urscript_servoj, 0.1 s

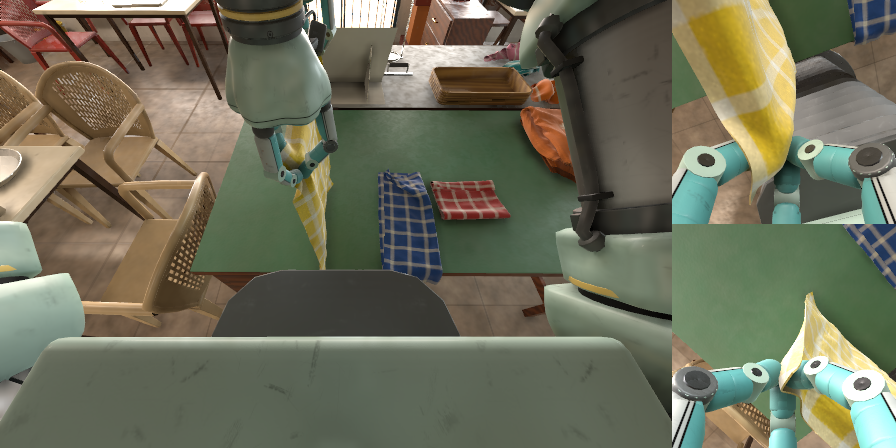R joints 123 -5 -105 52 -100 110 7, 586 51 1205, 23 -1 -97, -95 -20 -22, 0, tips 0 -9 143, 6 4 143, -7 3 143. L joints 122 23 -81 120 -90 112 -16, 311 53 1173, 0 -1 -100, 17 -99 0, 0, tips 0 8 143, 5 -3 142, -6 -1 142. Torso joints 369. Base. Head 0 58. Camera 95 1 1389, 53 0 -85, 0 -100 0
servoj([2.1452, -0.0826, -1.8264, 0.9028, -1.7509, 1.9136, 0.1207]) # right
rq_move(255) # right
set_thumb([0.000, -0.009, 0.143]) # right
set_index([0.006, 0.004, 0.143]) # right
set_middle([-0.007, 0.003, 0.143]) # right
servoj([2.1377, 0.3948, -1.4223, 2.1006, -1.5767, 1.9536, -0.2853]) # left
rq_move(255) # left
set_thumb([0.000, 0.008, 0.143]) # left
set_index([0.005, -0.003, 0.142]) # left
set_middle([-0.006, -0.001, 0.142]) # left
set_torso([0.369])
set_base([0.000, 0.000, 0.0000])
set_head([-0.0006, 1.0124])

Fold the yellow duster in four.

servoj([2.1642, -0.1466, -1.8368, 0.7966, -1.7453, 1.9500, 0.0932]) # right
rq_move(206) # right
set_thumb([0.000, 0.014, 0.127]) # right
set_index([-0.023, -0.013, 0.116]) # right
set_middle([0.022, -0.012, 0.116]) # right
servoj([2.1729, 0.4367, -1.4217, 2.0852, -1.5593, 1.9963, -0.3526]) # left
rq_move(207) # left
set_thumb([0.000, -0.014, 0.128]) # left
set_index([-0.022, 0.013, 0.117]) # left
set_middle([0.021, 0.012, 0.118]) # left
set_base([0.000, 0.000, -0.0003])
set_head([-0.0033, 1.0099])
